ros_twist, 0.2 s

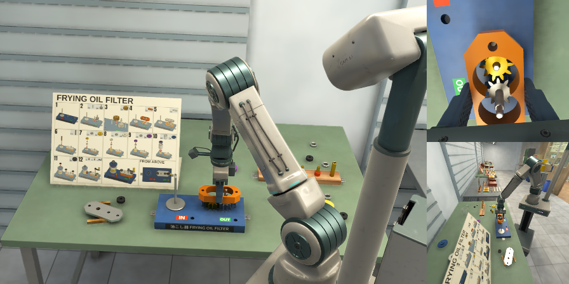R 468 -240 88, -1 0 -100, 56 -83 -1, 56. Base. Camera -195 785 1060, 47 -70 -54, -81 -58 4

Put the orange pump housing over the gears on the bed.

twist: {linear: {x: 0.000, y: 0.000, z: -0.006}, angular: {x: 0.00, y: 0.00, z: 0.00}}
gripper: {position: 0.050}
cmd_vel: {linear: {x: 0.000, y: 0.000}, angular: {z: 0.00}}
